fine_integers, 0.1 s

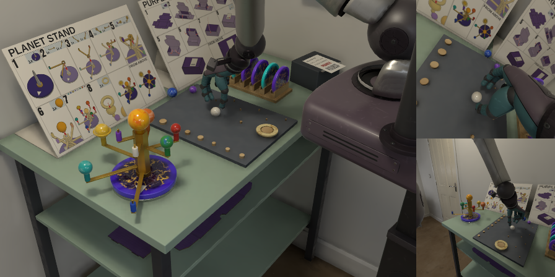R 571 -38 62, 0 0 -100, 100 -8 0, 41, tips 15 19 125, 24 74 125, 6 75 126, -10 40 66, -21 39 59. Base. Camera -308 833 764, 60 -57 -56, -69 -72 0
57050,-3780,6173,-23035,-21362,8,4078,1491,1873,12472,2391,7430,12524,612,7473,12558,-986,3981,6607,-2121,3893,5950,0,0,0

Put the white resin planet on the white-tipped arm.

57087,-3867,6035,-23053,-21328,32,4018,1495,2027,12423,2393,7493,12527,607,7499,12553,-991,3977,6595,-2094,3887,5956,2,-5,0
